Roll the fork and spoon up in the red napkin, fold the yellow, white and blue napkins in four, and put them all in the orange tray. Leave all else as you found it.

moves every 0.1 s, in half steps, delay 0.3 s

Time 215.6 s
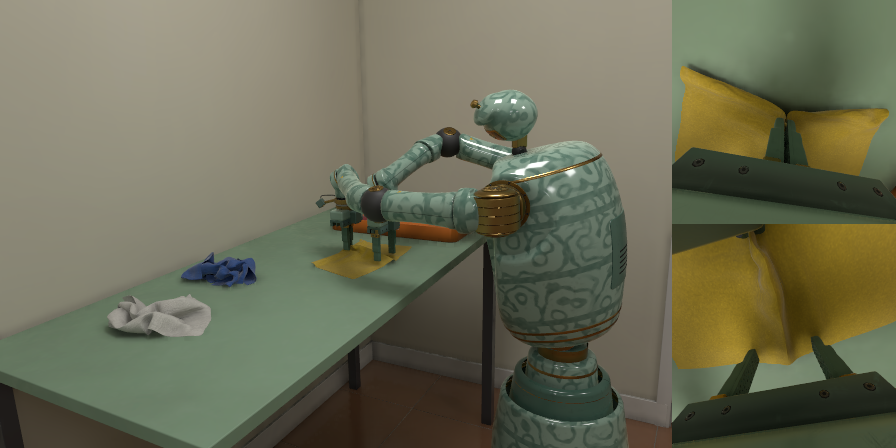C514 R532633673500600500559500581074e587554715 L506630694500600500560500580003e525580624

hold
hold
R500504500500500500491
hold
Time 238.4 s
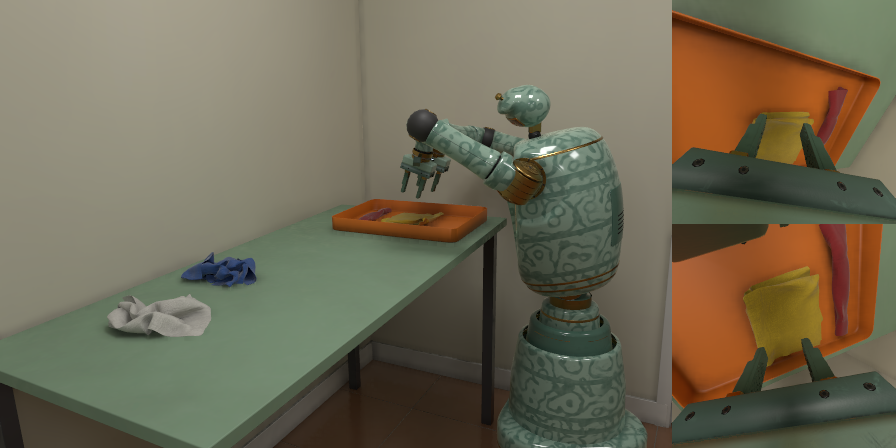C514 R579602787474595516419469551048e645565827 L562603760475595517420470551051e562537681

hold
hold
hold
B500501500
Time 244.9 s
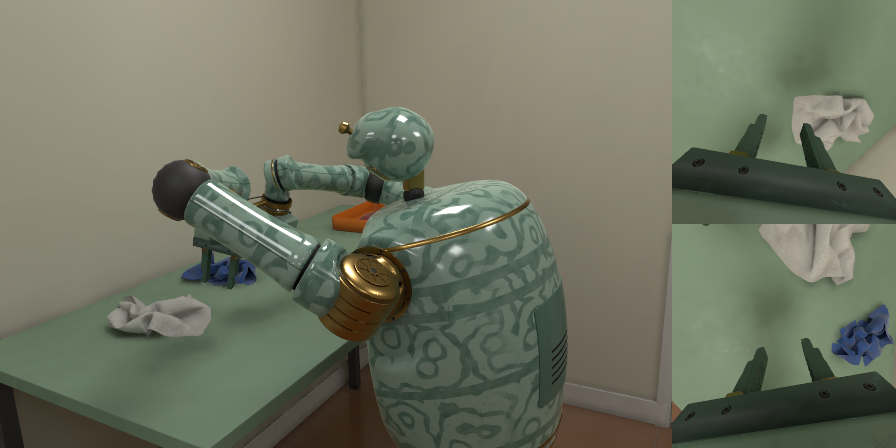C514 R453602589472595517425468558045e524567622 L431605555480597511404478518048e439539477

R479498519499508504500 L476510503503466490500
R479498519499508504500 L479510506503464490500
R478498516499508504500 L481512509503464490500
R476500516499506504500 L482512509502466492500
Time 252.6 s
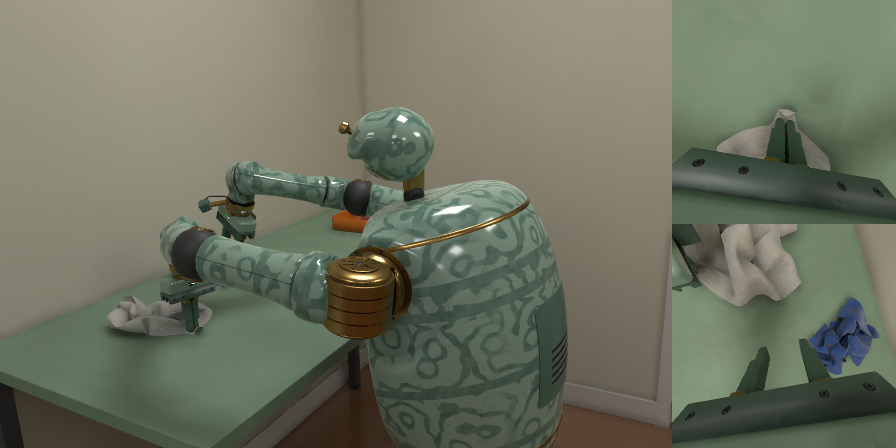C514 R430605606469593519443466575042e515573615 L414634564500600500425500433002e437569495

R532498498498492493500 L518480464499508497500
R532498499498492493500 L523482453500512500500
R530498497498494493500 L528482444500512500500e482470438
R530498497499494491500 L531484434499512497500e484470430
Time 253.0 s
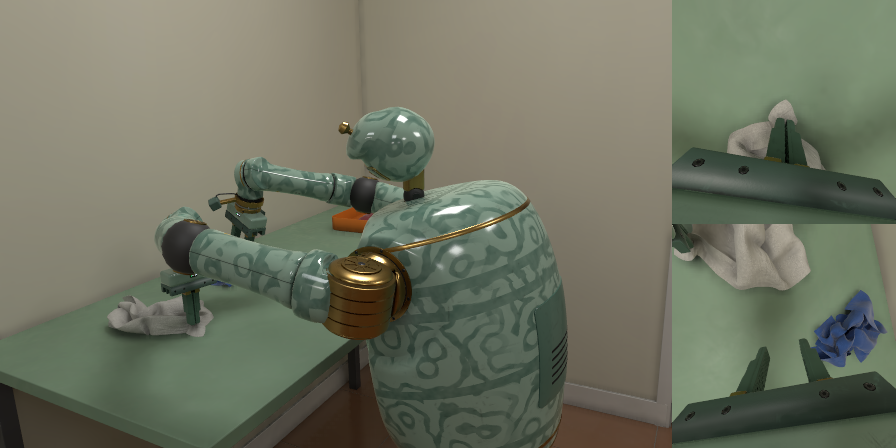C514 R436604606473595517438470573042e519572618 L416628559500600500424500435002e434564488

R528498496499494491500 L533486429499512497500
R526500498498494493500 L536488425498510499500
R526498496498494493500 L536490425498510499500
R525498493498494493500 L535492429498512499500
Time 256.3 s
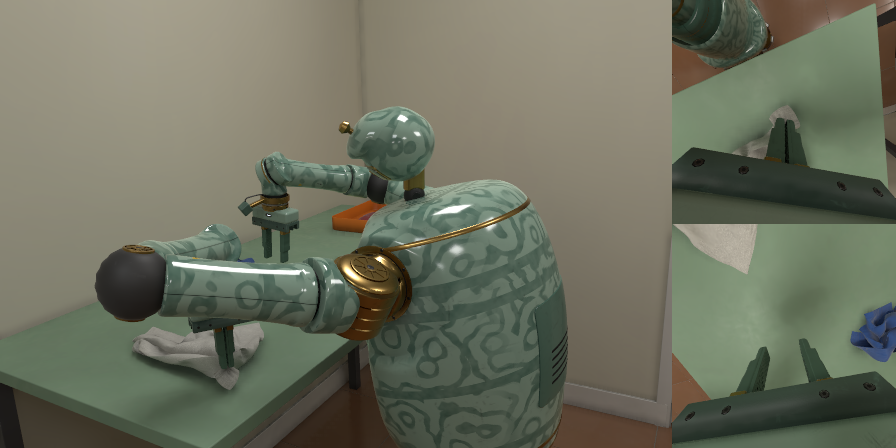C514 R458606595494600503419493559042e525568622 L444624498500600500408500461002e433558427

R482516444497492495500
R483516448497492495500
R485516453497492497500
R488518458499492497500 L503498499
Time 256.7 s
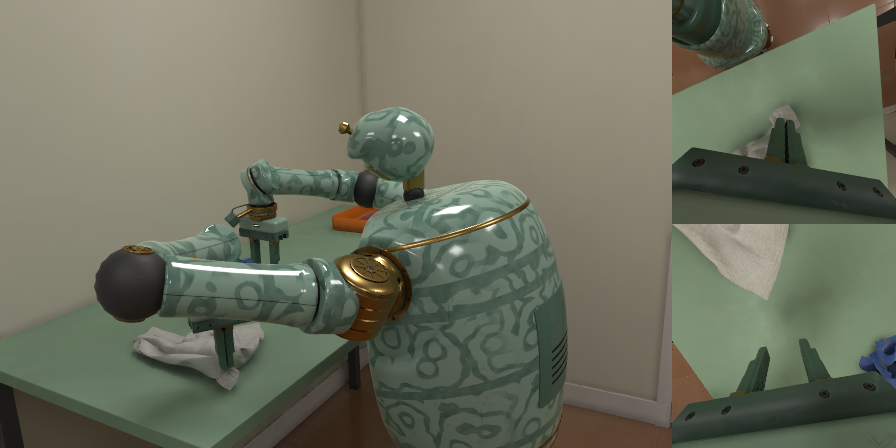C514 R452610581499600501415498553042e516569616 L444624498500600500408500461002e433559427

R488522465500494500500
R487524467500496500500
R489526467499496502500
R491528470499496502500
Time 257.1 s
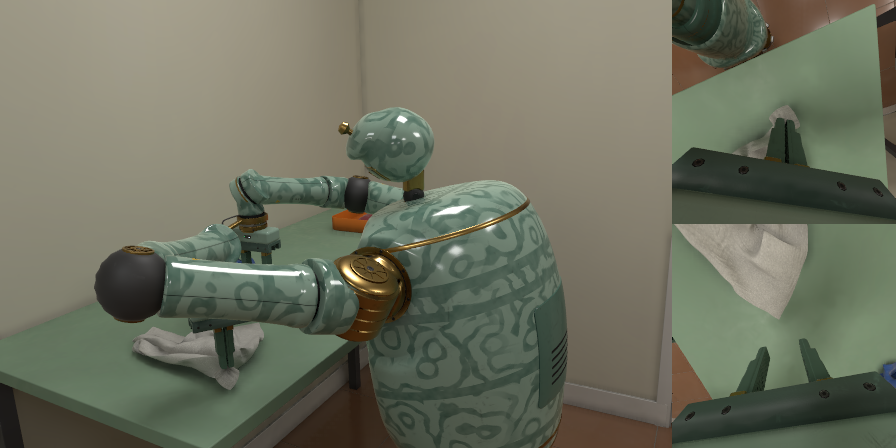C514 R449614573500600500413500549042e511571611 L444624498500600500408500461002e433559427

R492530472500494500500
R493532477500494500500
R493532481500496500500
R497518491
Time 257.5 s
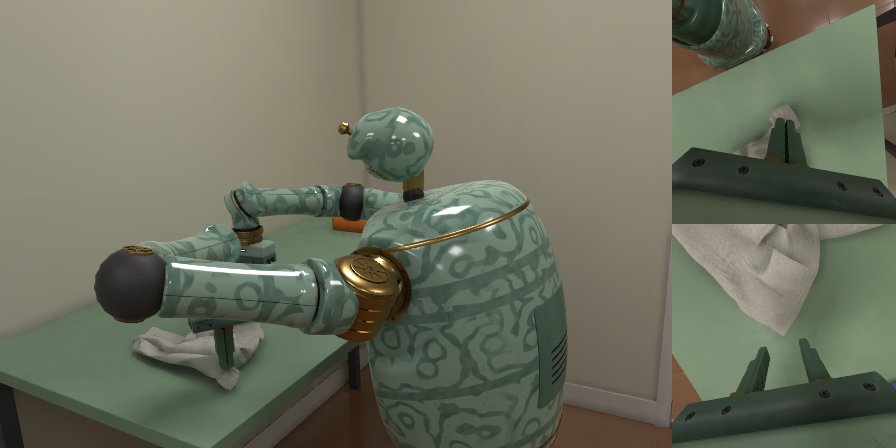C514 R448620567500600500411500546042e507575607 L444624498500600500408500461002e433559427

R499506496
hold
hold
R498508493
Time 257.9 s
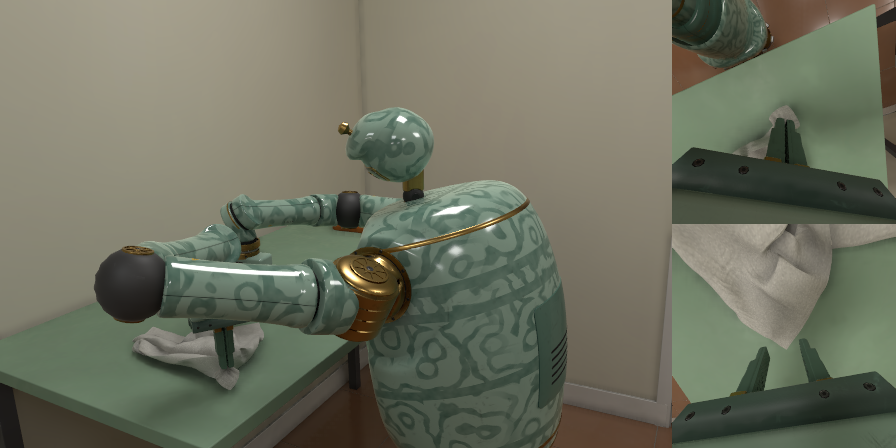C514 R446624564500600500411500545042e506579605 L444624498500600500408500461002e433559427

R495520488
R495528488
R498528493
R499530496
R501530498
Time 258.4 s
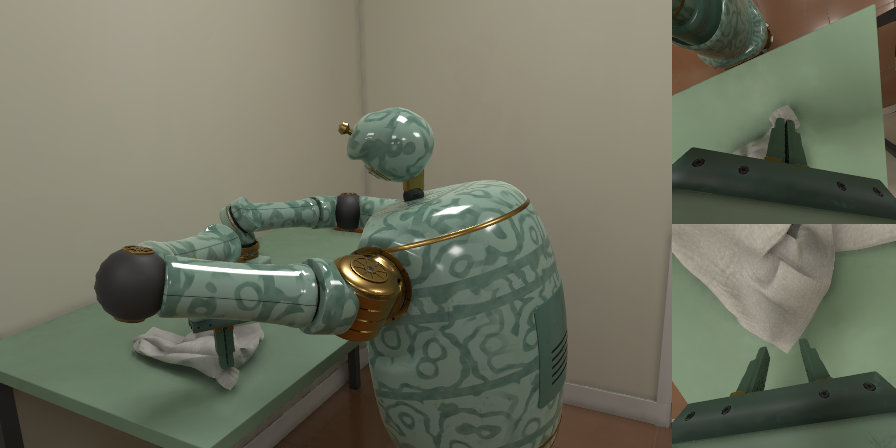C514 R446627563500600500410500545042e505581604 L444624498500600500408500461002e433559427

R501522498
R502512501
R502506501
R502504501
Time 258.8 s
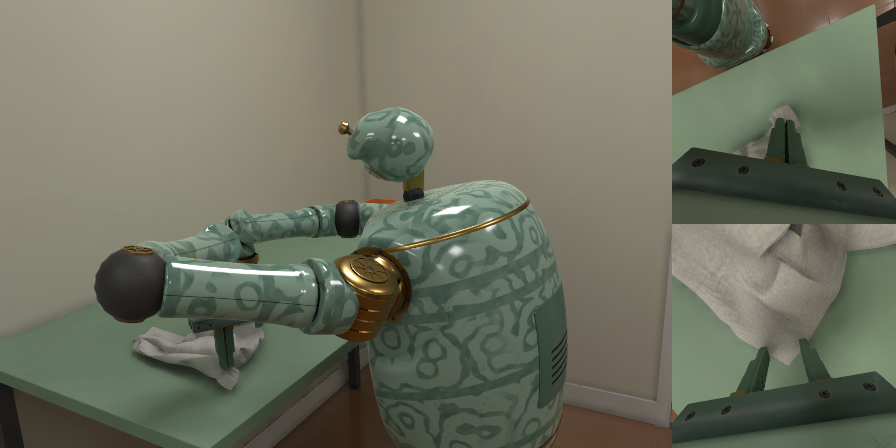C514 R445633562500600500411500545042e505585603 L444624498500600500408500461002e433559427

hold
hold
R502504501500500500493
hold
hold
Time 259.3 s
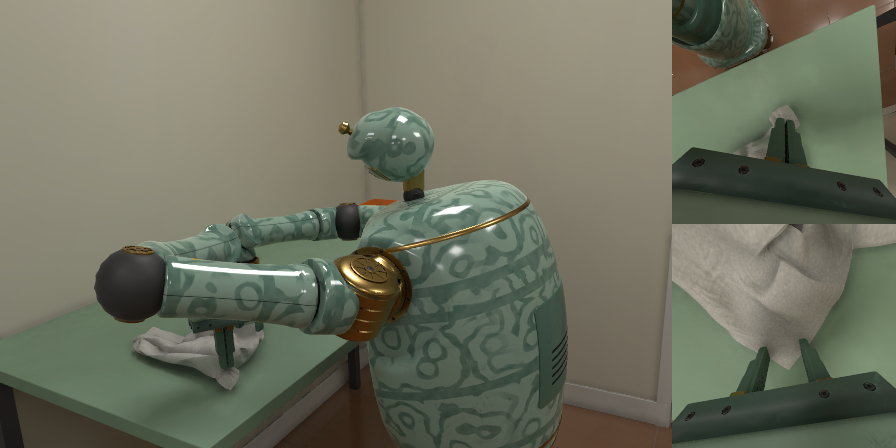C514 R445634562500600500411500545042e505585603 L444624498500600500408500461002e433559427

hold
R500504500500500500495
hold
hold
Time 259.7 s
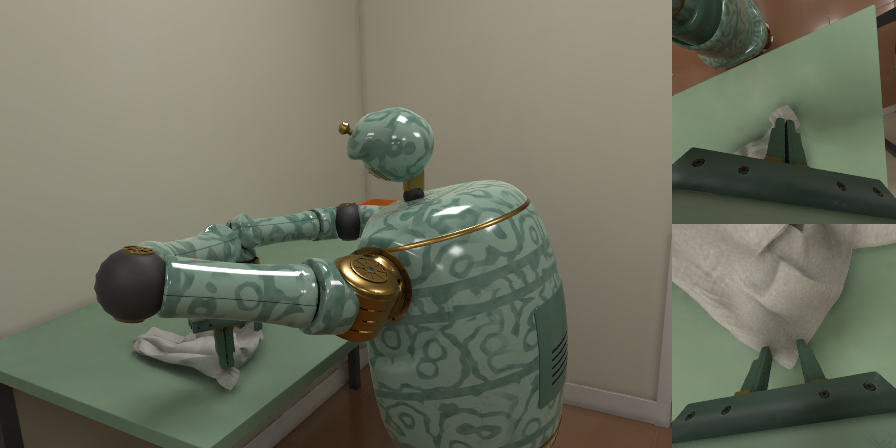C514 R445634562500600500411500545031e505586603 L444624498500600500408500461002e433559427

hold
R502504501501500498495
hold
hold
hold
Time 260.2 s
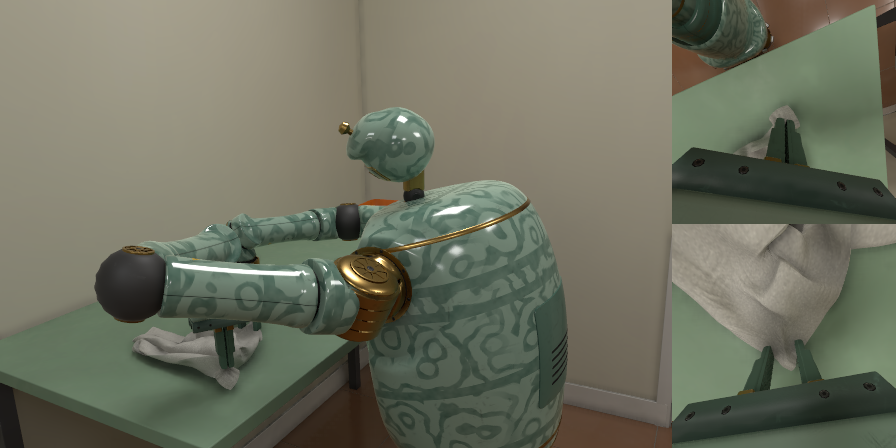C514 R445634562500600499410500545026e505586603 L444624498500600500408500461002e433559427

R502504501500500500494
hold
hold
hold
R502504501500500500495
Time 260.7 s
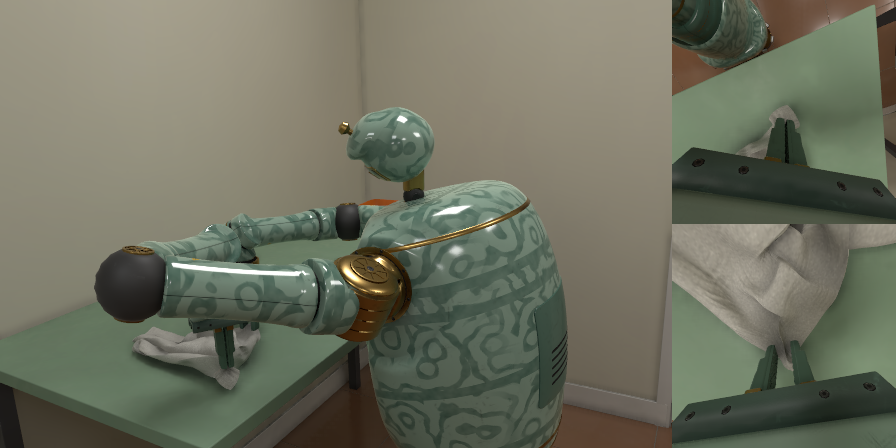C514 R445634562500600500410500544020e505586603 L444624498500600500408500461002e433559427

hold
hold
hold
R500504500501500498495
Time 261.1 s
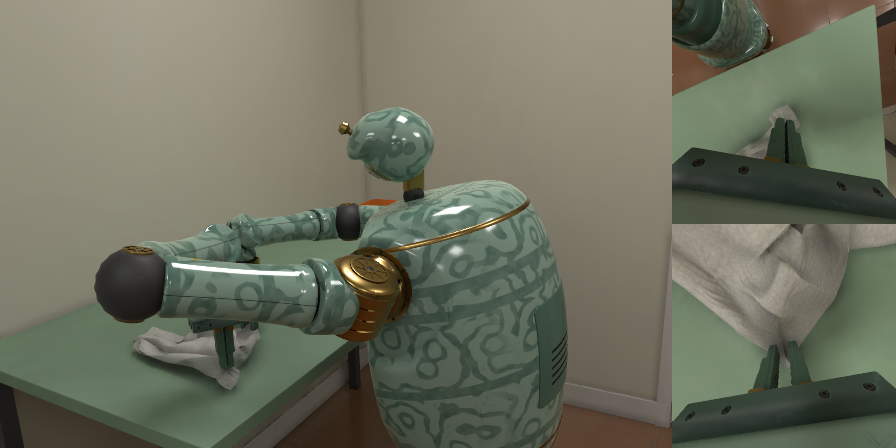C514 R445634562499600499410500544015e505586604 L444624498500600500408500461002e433559427

hold
hold
hold
R502504501502500501497
hold
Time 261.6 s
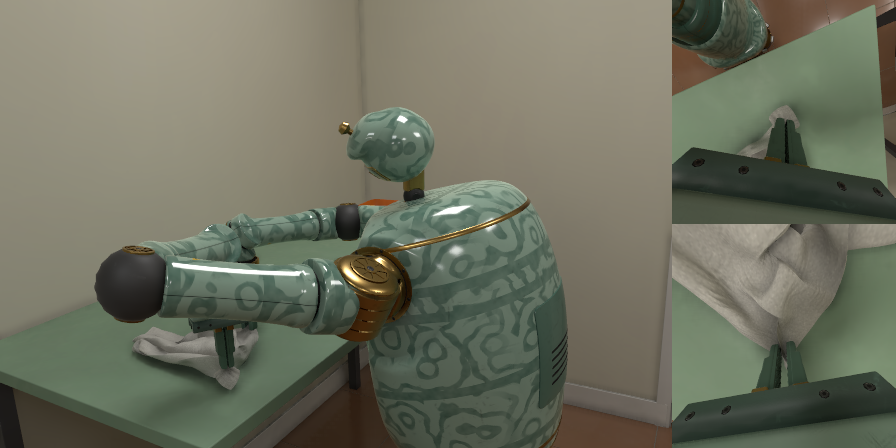C514 R445634562500600499410500544010e505586603 L444624498500600500408500461002e433559427

R503504499500500500504
hold
R502504501500500500495
hold
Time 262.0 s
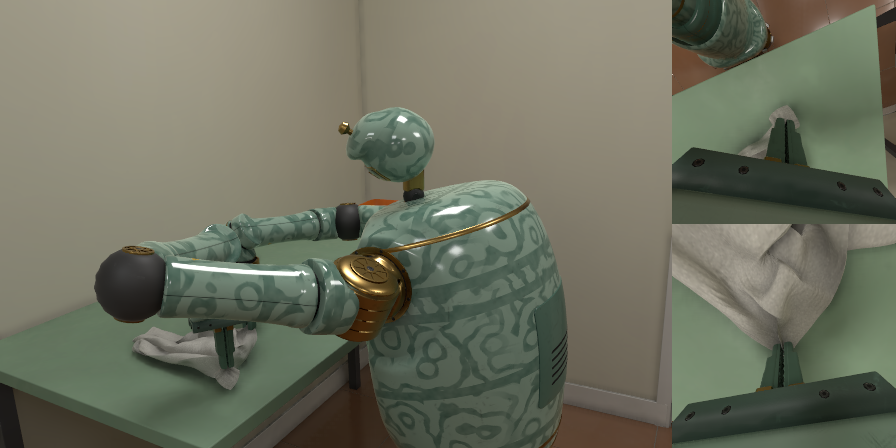C514 R445634562499600500410500544005e505586603 L444624498500600500408500461002e433559427

hold
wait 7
R502494501501502498500 L497492501500508500500
R503484503 L494482505500514500500
R505474506500502500500 L490474505500516500500
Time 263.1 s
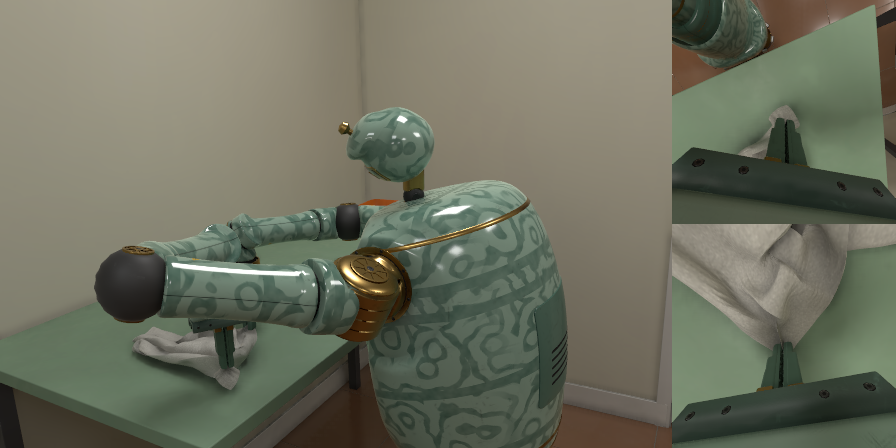C514 R445634562499600500410499544002e505586604 L444624498500600500408500461002e433559427

R506468508 L489472507500518500500
R505462510503502505500e509482511 L486470510503520505500
R504456514506504508500 L483466515503524509500
R505450516505504510500 L481460519503526511500
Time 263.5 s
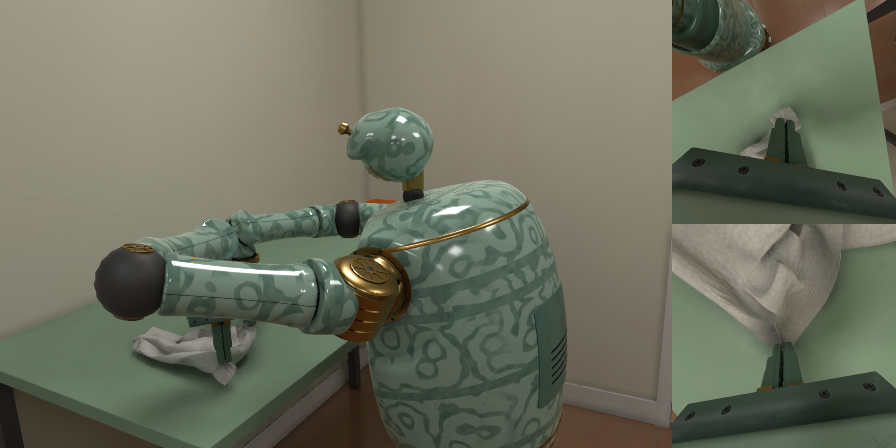C514 R446630563500600500411500545002e505582604 L442620499500600500404500472002e433557427

R507442519505502510500 L478454523503526511500
R507438523505502510500 L475452526505526512500
R507434525507502511500 L474450530505526512500
R507432525508502509500 L475448532502526513500
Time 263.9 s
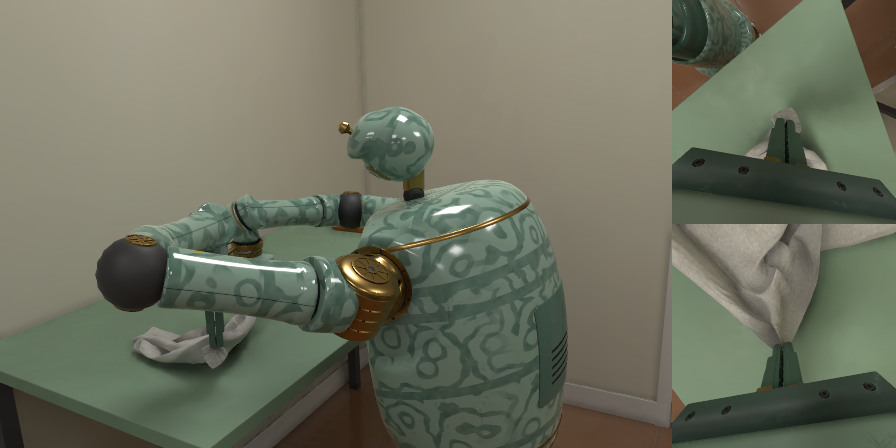C514 R447621566494600503412493547002e508576608 L439613502494600502401494487002e434554429

R506430527506502508500 L472444535502526513500
R506430527505504510500 L472444535505526512500
R506430527507504511500 L473444533505526512500
R505432525507502511500e518464508 L473446533505526512500
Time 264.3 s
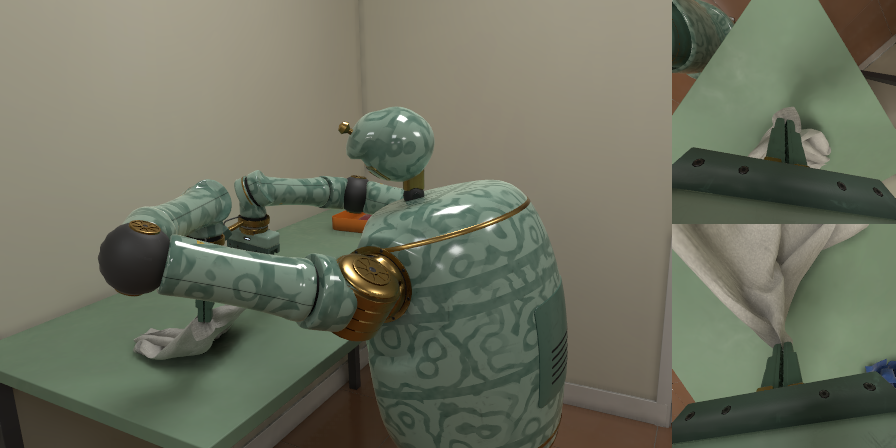C514 R448607571487599508413485548002e512566611 L433602509486599506401486506002e434550434

R501434523507502511500e515470505 L473446533504526514500
R499436523507502513500 L471448533503522516500
R497440522508502515500 L471448531505516518500
R495440523509502518500 L469446532506512521500
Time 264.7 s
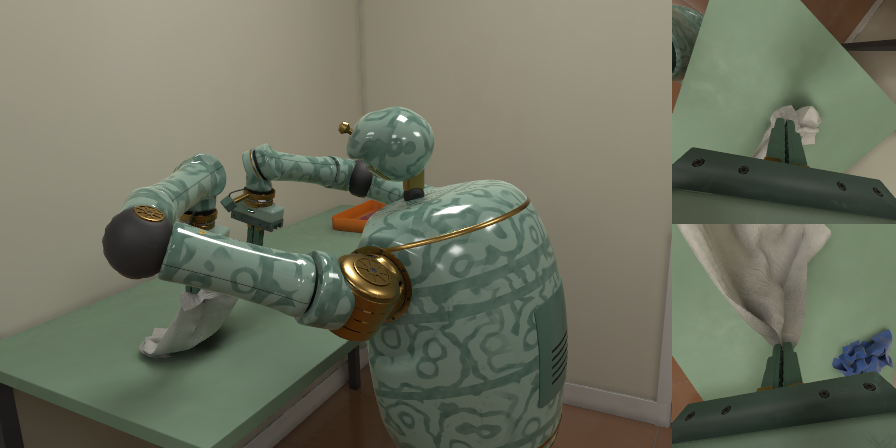C514 R449593577480597513416476548002e516558613 L427590516480597512406478524002e434547438

R493438523511502518500 L468446534506512521500
R492440525512502516500 L468446534506512521500
R490440524510502516500 L468444534506514521500
R488442524509502518500 L469446532506514521500
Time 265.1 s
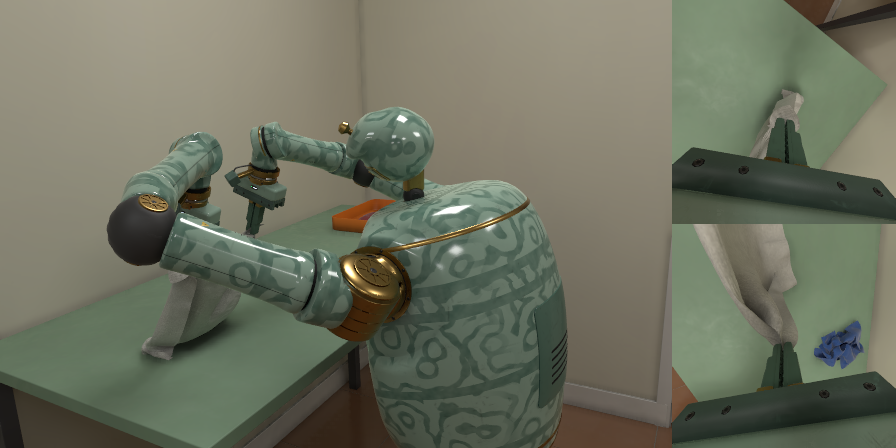C514 R448580582469593519420464548002e519553613 L421579523469593518413465534002e434544443

R487444521509502518500 L470448528504514520500
R486446519509502518500 L473450525504512520500
R484448516510502516500e499494496 L474450523507512519500
R485452514510500514500e497496495 L475454519507508517500
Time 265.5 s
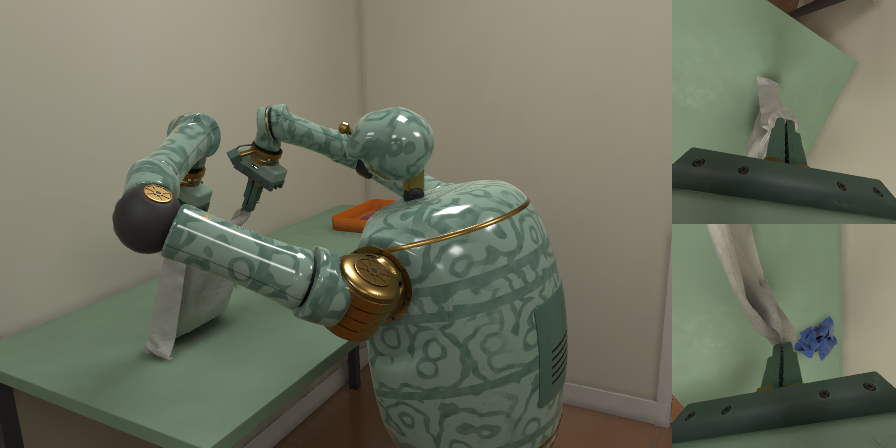C514 R446568587459587526426451546002e521548613 L414568530459587525422452540002e434542448

R486456512508500513500e492494491 L474456515506504514500
R486456512507500511500 L477458514507500513500
R486458512507500511500 L479460512507500511500
R484460512507500511500 L481460513507500511500
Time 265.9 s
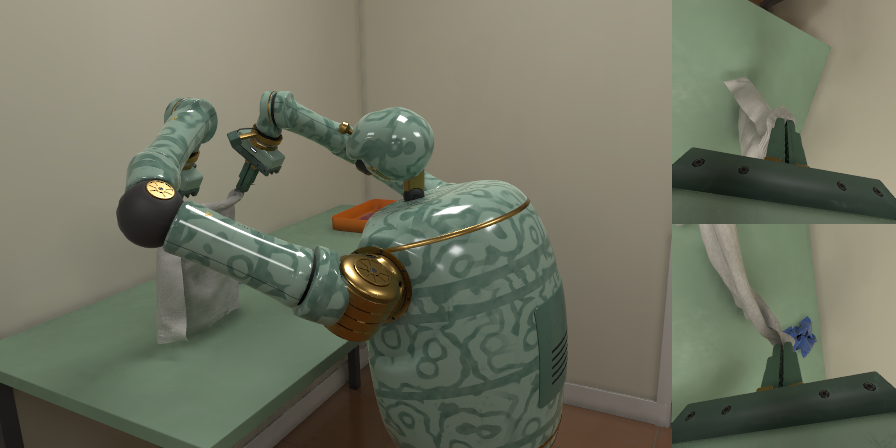C514 R442556591449580532432440543002e521547612 L408557535449580532432440543002e435541451

R484462512507500511500 L482460511507500511500
R484464512507500511500 L484462510507500511500
R486468510507500511500 L487466508507500511500
R492480506504500508500 L492478504
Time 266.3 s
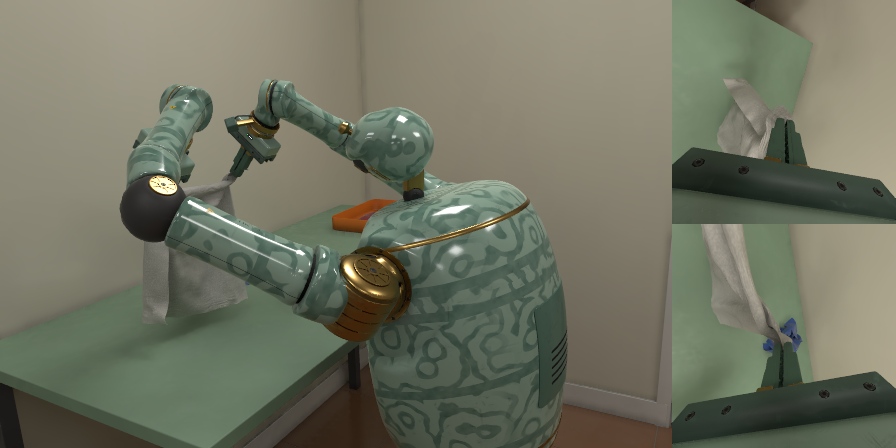C514 R439549593444575535436434540002e519545610 L404550538445575535436434541002e435540453

hold
hold
hold
hold
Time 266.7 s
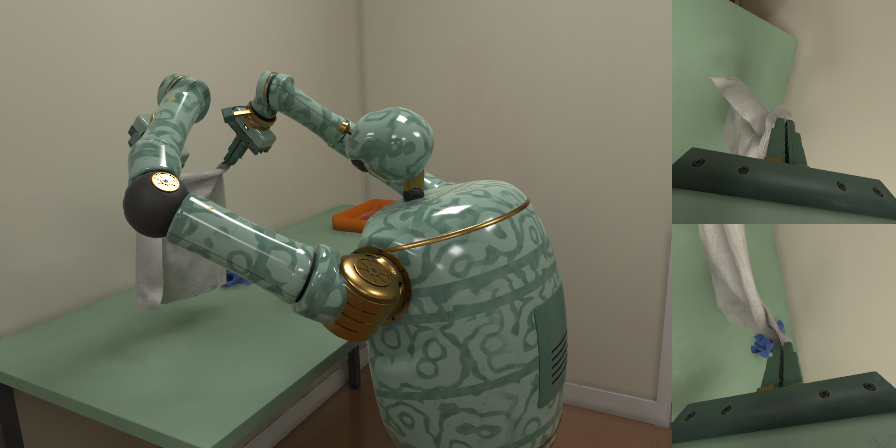C514 R436544595440571538440429538002e519545609 L401544539441571538440430538002e435539454

hold
hold
hold
hold
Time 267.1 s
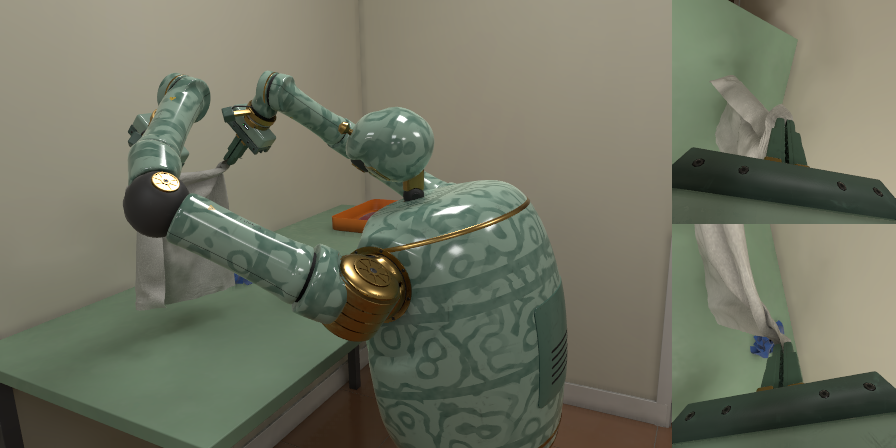C514 R436544595440571538440429538002e519545609 L401544539441571538440430538002e435539454

hold
hold
hold
R501498498
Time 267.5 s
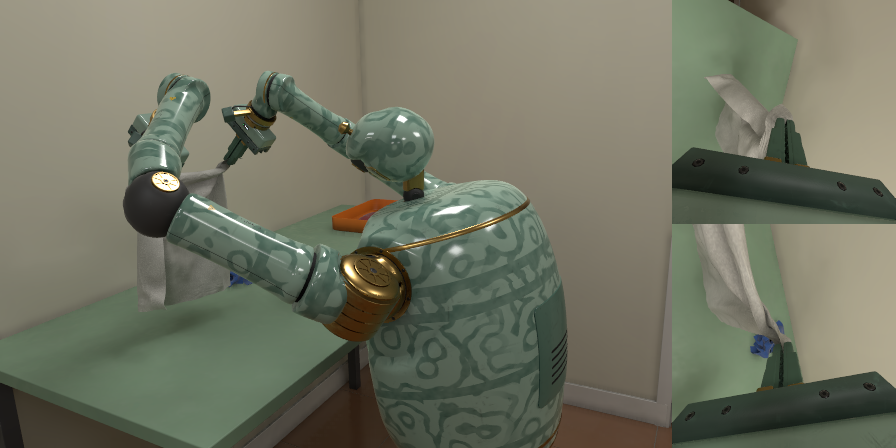C514 R436544595440571538440429538002e519545609 L401544539441571538440430538002e435539454

hold
hold
hold
hold
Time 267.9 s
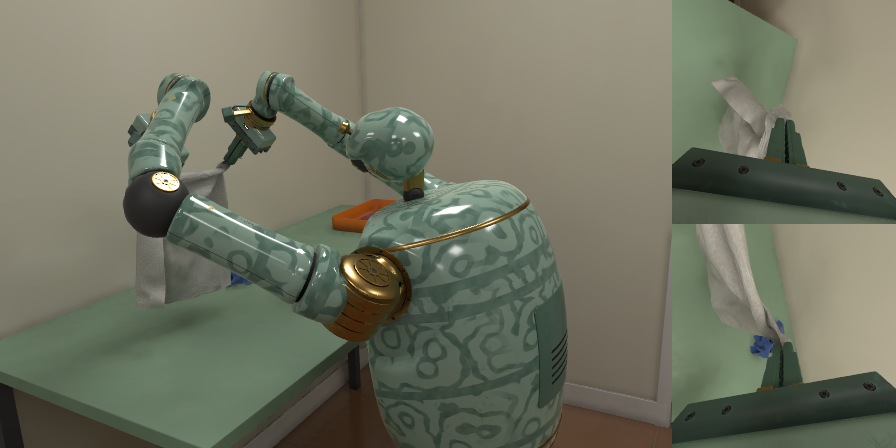C514 R436544595440571538440429538002e519545609 L401544539441571538440430538002e435539454

hold
hold
hold
hold
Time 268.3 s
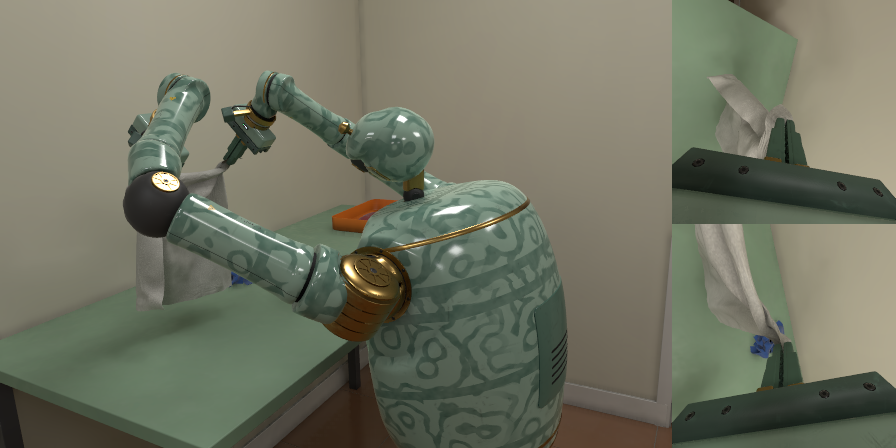C514 R436544595440571538440429538002e519545609 L401544539441571538440430538002e435539454

hold
hold
hold
hold
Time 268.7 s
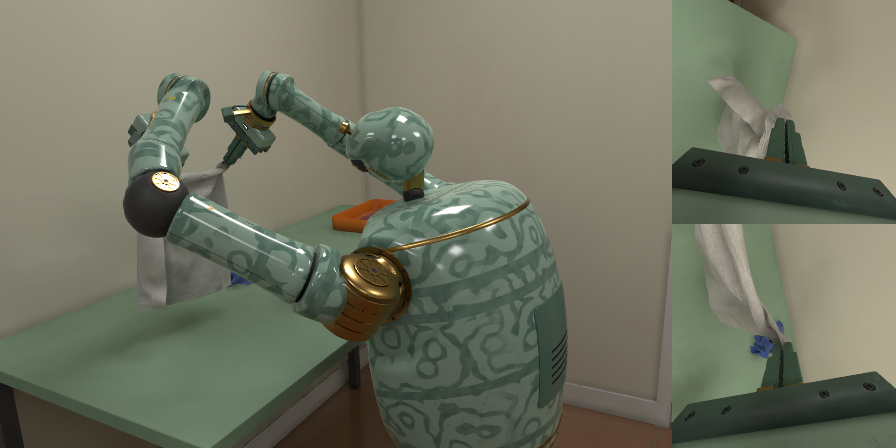C514 R436544595440571538440429538002e519545609 L401544539441571538440430538002e435539454

hold
hold
hold
hold
